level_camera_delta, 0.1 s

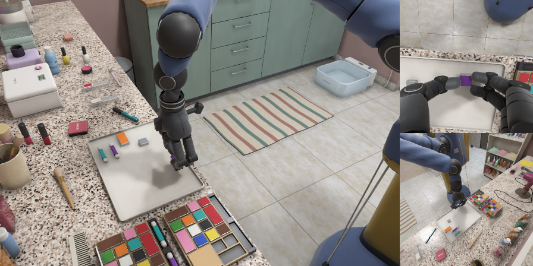R -66 618 642, 0 100 3, 49 2 -87, 18, tips 0 -22 159, 15 19 160, -15 18 161. Base. Camera 667, 0 64 77, 100 0 0

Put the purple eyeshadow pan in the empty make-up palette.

R520495454501500499485t500507497i500495498m500494498 B500500500
